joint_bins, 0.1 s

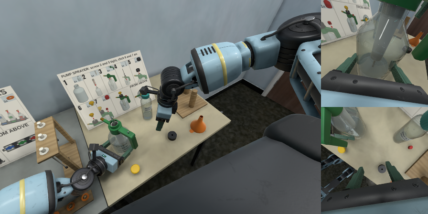R joints 121 41 -120 111 -91 55 7, 465 -172 920, 10 16 -98, 87 -49 1, 63. L joints 80 31 -112 96 -47 -27 -62, 494 4 804, 59 -72 -36, -77 -63 1, 91. Torso joints 466. Base. Head -24 47. Camera 147 -32 1384, 62 -28 -74, -41 -91 0

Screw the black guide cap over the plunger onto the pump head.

124 127 119 121 126 127 112 147 127 128 128 127 127 128 129 196 129 128 128 128 128 128
